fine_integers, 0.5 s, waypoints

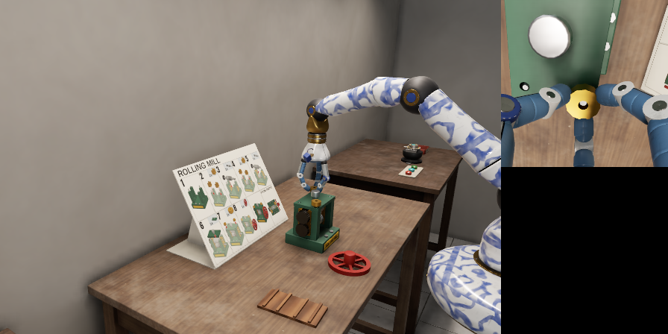R 624 -106 962, -3 5 -100, 92 -38 -5, 22, tips 0 -21 146, 17 9 146, -15 8 145. Base. Camera 100 1064 1402, 53 -80 -28, -83 -56 1
62443,-10591,96176,-25602,-17100,-67,2237,0,-2140,14644,1730,913,14595,-1464,779,14506,0,0,0

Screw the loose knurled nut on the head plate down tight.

62300,-10495,96138,-30845,-1355,480,787,0,-488,13919,-299,17,13487,209,70,13611,3,29,4
